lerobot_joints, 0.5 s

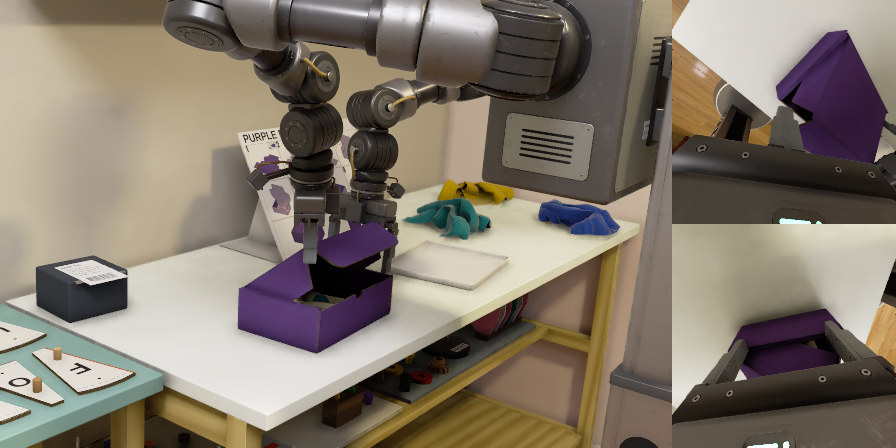R joints 77 19 -102 90 -68 -10 65, 500 -113 887, -1 11 -99, -100 -7 0, 108. L joints 97 26 -119 123 -57 -11 37, 420 153 972, 5 -14 -99, 57 -81 14, 0. Torso joints 843. Camera -383 1250 1390, 55 -79 -26, -81 -58 6
{"right_j1.pos": 76.8, "right_j2.pos": 18.7, "right_j3.pos": -101.9, "right_j4.pos": 89.5, "right_j5.pos": -67.9, "right_j6.pos": -9.7, "right_j7.pos": 65.3, "right_grip.pos": 98, "left_j1.pos": 96.8, "left_j2.pos": 26.1, "left_j3.pos": -119.0, "left_j4.pos": 122.9, "left_j5.pos": -56.6, "left_j6.pos": -11.5, "left_j7.pos": 36.9, "left_grip.pos": 0, "t1.pos": 843.4}

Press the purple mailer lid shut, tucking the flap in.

{"right_j1.pos": 76.0, "right_j2.pos": 18.1, "right_j3.pos": -102.5, "right_j4.pos": 88.0, "right_j5.pos": -67.3, "right_j6.pos": -10.1, "right_j7.pos": 64.5, "right_grip.pos": 98, "left_j1.pos": 101.8, "left_j2.pos": 23.2, "left_j3.pos": -115.0, "left_j4.pos": 124.6, "left_j5.pos": -60.0, "left_j6.pos": -8.4, "left_j7.pos": 82.2, "left_grip.pos": 64, "t1.pos": 842.3}
